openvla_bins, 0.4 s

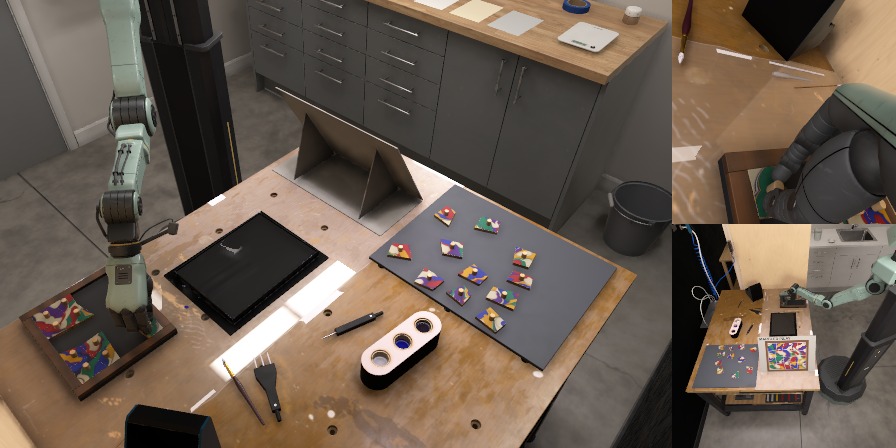R -415 216 1198, 1 74 68, 8 68 -73, 1, tips 19 40 149, 21 69 151, 8 53 86, -13 48 77. Base. Camera 1027, 0 -72 -69

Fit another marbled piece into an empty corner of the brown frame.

128 125 125 128 128 128 34 129 119 128 127 137 128 128 128 129 128 128 129 128 128 128
